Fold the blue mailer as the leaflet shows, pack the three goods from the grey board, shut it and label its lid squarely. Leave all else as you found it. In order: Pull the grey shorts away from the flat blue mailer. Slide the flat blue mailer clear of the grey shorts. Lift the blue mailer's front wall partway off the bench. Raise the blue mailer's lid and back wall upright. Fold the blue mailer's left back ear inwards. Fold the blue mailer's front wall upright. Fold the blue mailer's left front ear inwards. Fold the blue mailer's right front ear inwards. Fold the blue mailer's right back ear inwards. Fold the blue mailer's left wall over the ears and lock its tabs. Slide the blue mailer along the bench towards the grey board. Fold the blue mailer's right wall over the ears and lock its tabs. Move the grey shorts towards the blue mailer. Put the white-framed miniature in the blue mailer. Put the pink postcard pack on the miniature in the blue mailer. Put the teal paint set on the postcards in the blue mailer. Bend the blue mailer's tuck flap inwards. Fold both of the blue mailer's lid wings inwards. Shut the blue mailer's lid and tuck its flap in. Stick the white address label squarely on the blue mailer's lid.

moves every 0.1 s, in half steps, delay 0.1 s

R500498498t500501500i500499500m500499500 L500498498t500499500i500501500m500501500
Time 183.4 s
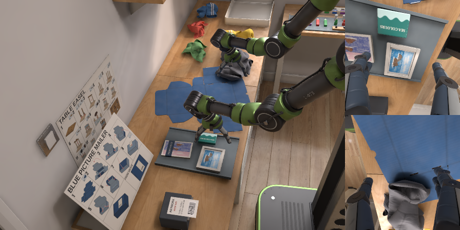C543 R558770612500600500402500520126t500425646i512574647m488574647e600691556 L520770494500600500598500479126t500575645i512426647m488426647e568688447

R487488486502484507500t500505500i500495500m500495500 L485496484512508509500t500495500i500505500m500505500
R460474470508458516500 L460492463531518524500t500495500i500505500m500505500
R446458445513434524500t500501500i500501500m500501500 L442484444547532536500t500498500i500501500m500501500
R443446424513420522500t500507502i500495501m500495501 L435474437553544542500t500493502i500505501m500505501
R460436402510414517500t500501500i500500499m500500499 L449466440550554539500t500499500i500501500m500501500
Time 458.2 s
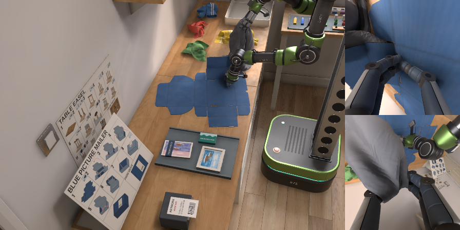C543 R577718647441572463511462408000t500490646i512502647m488501647e684714671 L554792626488577563482561423000t500499643i512492645m488495647e640713571

R440500526500500502500
R435500529
R435498531501500502500
R435498529501500502500
R435498529501502504500
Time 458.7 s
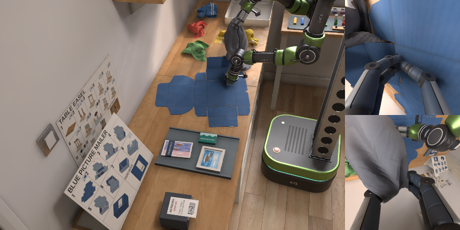C543 R565718653441571463512462408000t500490646i512502647m488501647e676713669 L554792626488577563482561423000t500499643i512492645m488495647e640713571

R435498529
R442494535501502504500
R452488544501500506500
R472480557502500509500
R485470568501500513500
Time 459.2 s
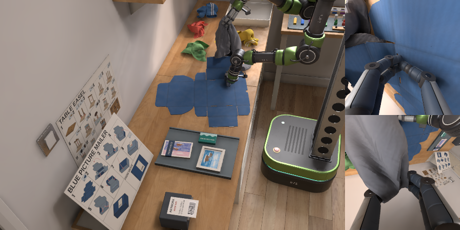C543 R553717660438569463512462408000t500490646i512502647m488501647e666711670 L554792626488577563482561423000t500499643i512492645m488495647e640713571

R497464578501500513500
R501460581501500515500t500519491i500486493m500485493
R502452577501500513500t500513494i500491495m500490495
R503446571501500513500t500513495i500491496
R503438565501502511500
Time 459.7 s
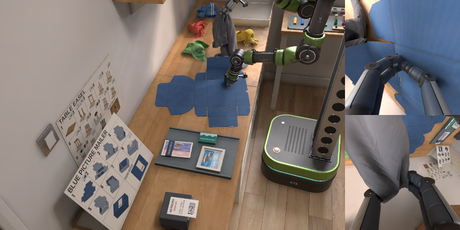C543 R552709675432564463516464408000t500489646i512503647m488502647e666711673 L554792626488577563482561423000t500499643i512492645m488495647e640713571

R504434559501500511500
R505434557502500509500
R505436553502500509500m500490495
R503454538
R503474521t500514494i500490495m500489495
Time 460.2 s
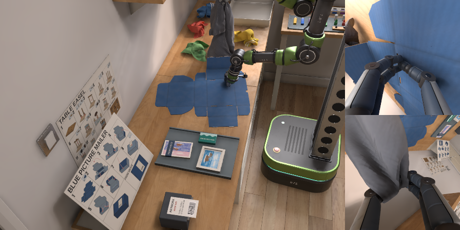C543 R553696687428559464518466408000t500490646i512503647m488502647e663710676 L554792626488577563482561423000t500499643i512492645m488495647e640713571

Rt500513494m500490495
Rt500514494m500489495
Rt500516492i500488494m500487494
Rt500518491i500486493m500485493
Rt500520489i500485492m500484491
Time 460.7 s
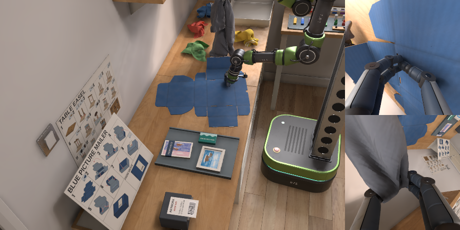C543 R553694688428559464518466408000t500490646i512503647m488502647e662710677 L554792626488577563482561423000t500499643i512492645m488495647e640713571

Rt500522488i500483491m500482490
Rt500524486i500481490m500480489
hold
hold
R501496502i500482490
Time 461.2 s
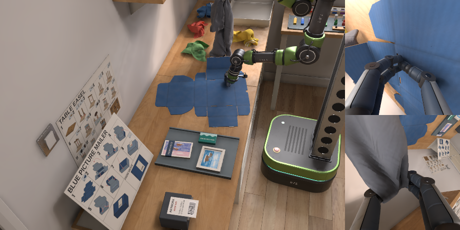C543 R553694688427559464518466408000t500490646i512502646m488502647e662710677 L554792626488577563482561423000t500499643i512492645m488495647e640713571

R509482521500500502500
R519464542501500504500
R526452560t500524487
R531450565501500504500
R536464564
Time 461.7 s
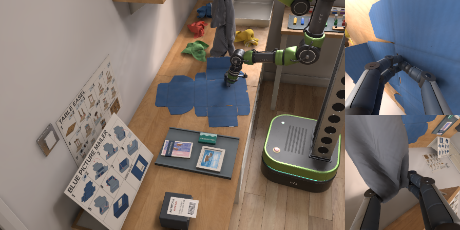C543 R556689695426557464519467408000t500490646i512502646m488502647e661710679 L554792626488577563482561423000t500499643i512492645m488495647e640713571

R538478561
R544496556500500502500t500522489i500484492m500483491
R543506552t500523488i500483491m500482490
R532508537t500524486i500482490m500481489
R518508519
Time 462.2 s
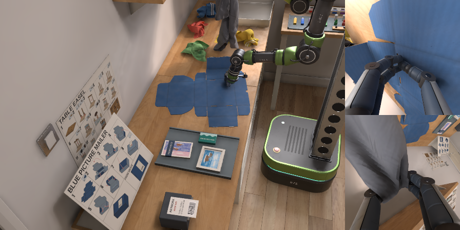C543 R563686706425556464519466408000t500490646i512502647m488502647e663710683 L554792626488577563482561423000t500499643i512492645m488495647e640713571

R509514504500500498500
R507528498501500496500t500524487
R508548494501500494500m500481490
R511566490500500492500
R513576489500500490500
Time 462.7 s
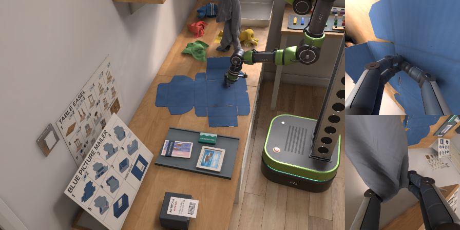C543 R566692708427557464519466408000t500490645i512502646m488501647e666711682 L554792626488577563482561423000t500499643i512492645m488495647e640713571

R515580487500500490500
R515582487500500490500
R515582487500500490500
R519580488501502488500
R526578488499502485500
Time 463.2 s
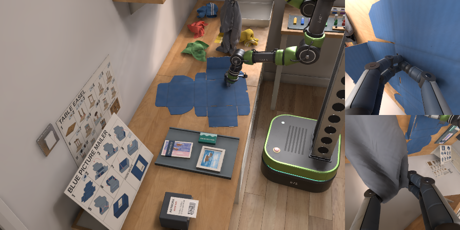C543 R569708705431562464517465408000t500490645i512502646m488501647e675713677 L554792626488577563482561423000t500499643i512492645m488495647e640713571

R532576489499502485500
R535576490502502484500
R535576490502502484500t500519491i500486493m500485493
R536576488502502484500t500517492i500488494m500487493
R536574488502502484500t500514494i500490496m500489495
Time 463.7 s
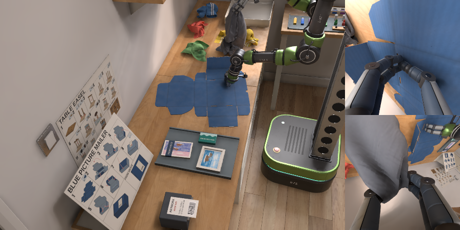C543 R575724703437569465511464407000t500490646i512502646m488502647e683713673 L554792626488577563482561423000t500499643i512492645m488495647e640713571

R536574488502502484500t500513495i500491496m500490496
R536574488502502484500t500514494i500490495m500489495
R535576490500502484500t500513495i500491496m500490496
R533578490502502482500m500490495
R531576491503502480500
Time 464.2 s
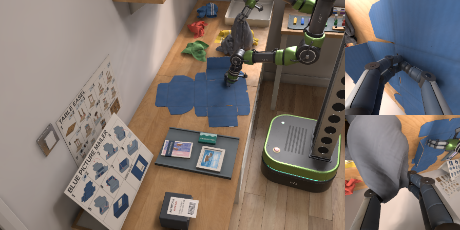C543 R583740701445576466506463407000t500489646i512503647m488502647e690713670 L554792626488577563482561423000t500499643i512492645m488495647e640713571

R531578491506502477500t500513494
R531578493506504477500
R529578493506504477500
R526576494506504477500
R518572494508504477500
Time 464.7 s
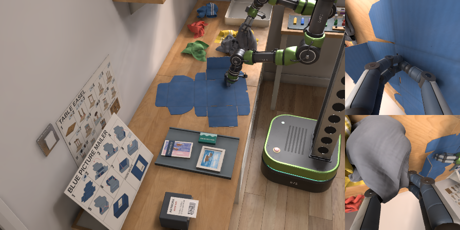C543 R589756699456585470499466406000t500490646i512503647m488502647e693713669 L554792626488577563482561423000t500499643i512492645m488495647e640713571

R507568498509504480500
R496564499511504480500
R492562500511504480500
R489560501511504480500
R487556501511504482500
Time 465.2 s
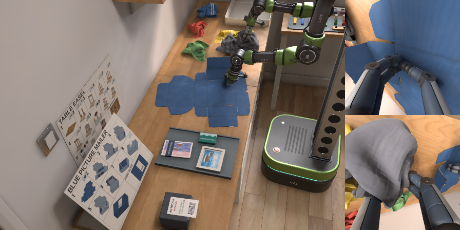C543 R591770699469592477492473404000t500490646i512503647m488502647e690714670 L554792626488577563482561423000t500499643i512492645m488495647e640713571

R492540500
hold
hold
hold
hold
R498500500500500498500
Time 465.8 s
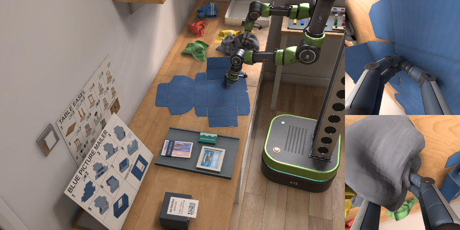C543 R590776699474595481489477403000t500490646i512503647m488502647e685714672 L554792626488577563482561423000t500499643i512492645m488495647e640713571

Rt500512495i500491496
Rt500504497i500500498m500499498
Rt500490499i500516500m500516500
Rt500480500i500523500m500522500
Rt500479500i500521500m500521500
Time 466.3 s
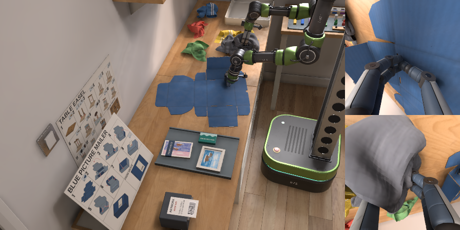C543 R589776699475595481488477403007t500485645i512510646m488509647e684714672 L554792626488577563482561423000t500499643i512492645m488495647e640713571

Rt500487500i500517500m500518500
Ri500509500
Rm500506500
hold
hold
hold
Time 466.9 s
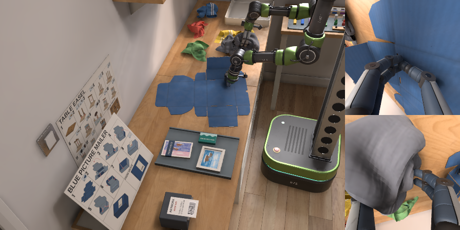C543 R589776699475595481488477403045t500468645i512530647m488531647e684714672 L554792626488577563482561423000t500499643i512492645m488495647e640713571

hold
hold
hold
R500498500
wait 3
R500498500
R500490500
R500478500
R500458500
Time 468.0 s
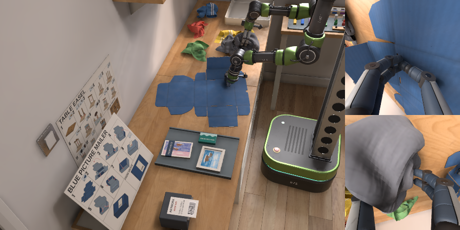C543 R589775699475595481488477403045t500468645i512530647m488531647e684714672 L554792626488577563482561423000t500499643i512492645m488495647e640713571

R500442500
R500430500
R500424500
R500422500
R497424497
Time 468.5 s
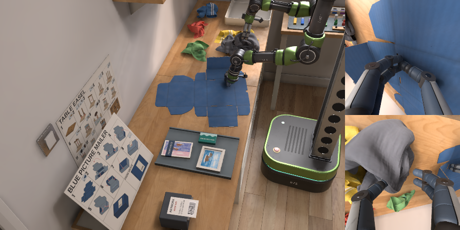C543 R590763699475595481488478403045t500468645i512530647m488531647e685714672 L554792626488577563482561423000t500499643i512492645m488495647e640713571

R487434485500498500500
R474448465
R457468440502494500500
R444482420502494500500
R436492408501492502500
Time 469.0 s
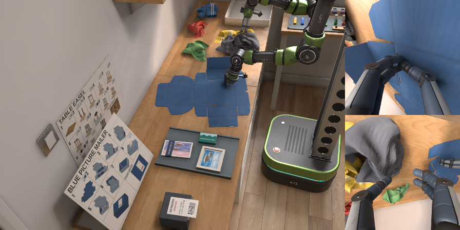C543 R585751693475595481490478403045t500468645i512530647m488531647e681713672 L554792626488577563482561423000t500499643i512492645m488495647e640713571

R431494403501492502500
R432496401501492502500
R432496401501492502500
R432496401500492502500
R434496408500492500500
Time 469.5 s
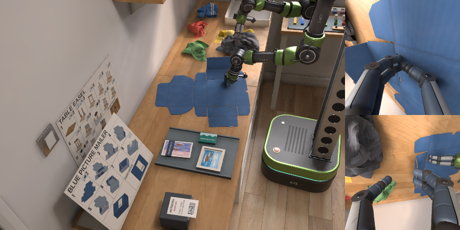C543 R571750673475595482496480402045t500468645i512530647m488531647e670712671 L554792626488577563482561423000t500499643i512492645m488495647e640713571

R453496433500494500500
hold
hold
hold
hold
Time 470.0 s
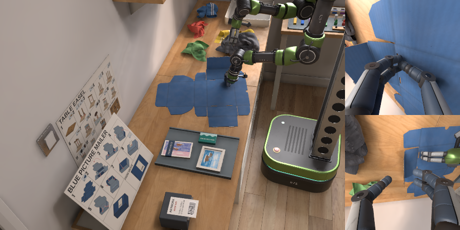C543 R564750663475595481499480402045t500468645i512530647m488531647e661710668 L554792626488577563482561423000t500499643i512492645m488495647e640713571

R500500500
hold
hold
R500500502
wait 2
R469520476502502499500t500505500i500495500m500495500
R438540452507502498500
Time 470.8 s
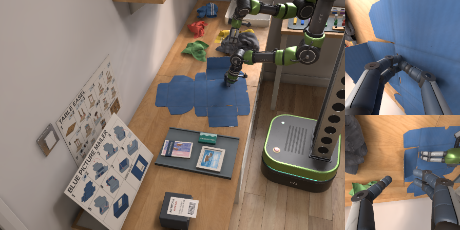C543 R564750663475595481499480402045t500468645i512530647m488531647e661710668 L554792626488577563482561423000t500499643i512492645m488495647e640713571

R414556429510502494500t500501500i500499500m500499500
R409560426510502494500t500505499i500496499m500495499
R430560443t500500501i500499500m500499500
R455562466t500505499i500496499m500495499
R480564489498500500500t500500501i500500501m500501500
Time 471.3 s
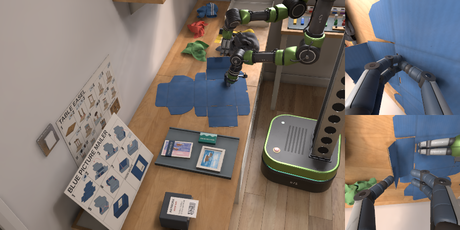C543 R549760651478597486497485401034t500474645i512525646m488525646e645703662 L554792626488577563482561423000t500499643i512492645m488495647e640713571

R493564504494498501500i500501500m500501500
R501562523492498500500
R502556535491498502500t500499500
R504554542491498502500
R504554544491498502500
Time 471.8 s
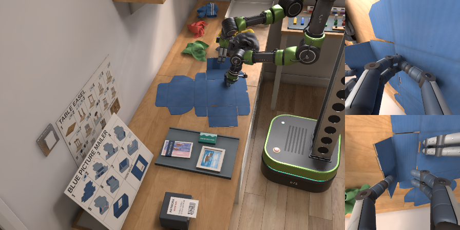C543 R546772652479596483498482402035t500474646i512525646m488525646e641701662 L554792626488577563482561423000t500499643i512492645m488495647e640713571

R504556540489498501500
R503558536489498501500
R503556528489498501500
R503554519490498500500
R504548509492498500500
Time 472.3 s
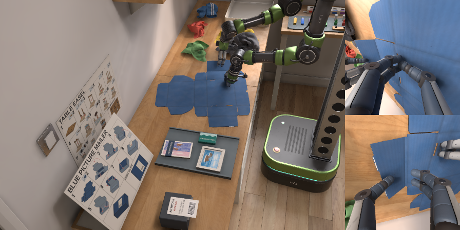C543 R547784660478595476499475403035t500474646i512526646m488525646e641701666 L554792626488577563482561423000t500499643i512492645m488495647e640713571

R506540501492498500500
R505524497
R505518495496500501500
Rt500497501
hold
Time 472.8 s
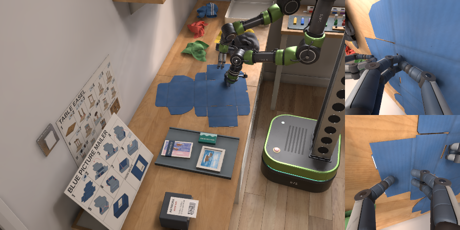C543 R547789661478593472501471404033t500476644i512526646m488525646e639700667 L554792626487577563481561423000t500499643i512492645m488495647e640713571

Rt500496502
hold
Rt500495502
R505516495t500495503
Rt500494503
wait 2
Rt500493503
hold
Rt500492503
hold
Rt500492503
R505514495
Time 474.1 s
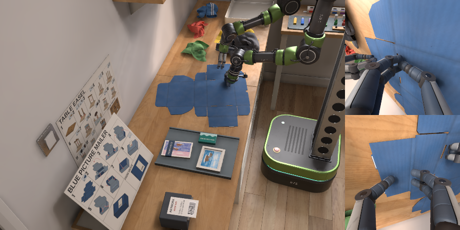C543 R547789661477593472500472404034t500475645i512526646m488525646e639701667 L554792626487577563481561423000t500499643i512492645m488495647e640713571

R505506495t500491502
R505494495t500491502
R505478497t500492502
R511456499494500499500
R524434496489498503500
R539420491484496504500t500501499
